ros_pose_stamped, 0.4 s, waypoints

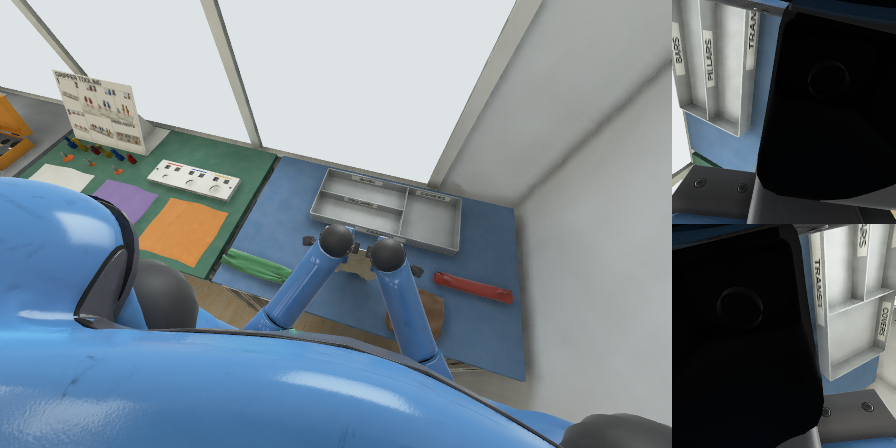R 429 -16 189, 41 -1 -91, 91 0 41, 10. L 429 98 191, 41 -1 -91, -91 0 -41, 6. Base. Camera 92 30 897, 49 14 -86, 29 -96 1
right_pose: {position: {x: 0.4292, y: -0.0155, z: 0.1890}, orientation: {x: 0.691, y: 0.692, z: 0.145, w: 0.150}}
right_gripper: {position: 0.0100}
left_pose: {position: {x: 0.4290, y: 0.0977, z: 0.1911}, orientation: {x: -0.692, y: 0.690, z: -0.152, w: 0.145}}
left_gripper: {position: 0.0059}
base: {forward: 0.0000, left: 0.0000, turn_left: 0.000}

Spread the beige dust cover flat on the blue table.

right_pose: {position: {x: 0.4306, y: -0.0213, z: 0.1883}, orientation: {x: 0.692, y: 0.691, z: 0.147, w: 0.147}}
right_gripper: {position: 0.0061}
left_pose: {position: {x: 0.4304, y: 0.0919, z: 0.1911}, orientation: {x: -0.692, y: 0.691, z: -0.149, w: 0.147}}
left_gripper: {position: 0.0048}
base: {forward: 0.0224, left: -0.1003, turn_left: -0.001}
